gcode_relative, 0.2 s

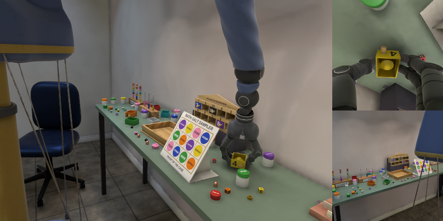R 399 -839 40, 22 5 -97, -19 98 1, 48, tips 0 -36 176, 15 35 178, -15 35 178. Base. Camera -453 -1041 442, 81 53 -26, 55 -83 4

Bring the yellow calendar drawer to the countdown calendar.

G91 G1 X2.2 Y4.7 Z15.2 A0.0 B0.0 C0.0 S33.1
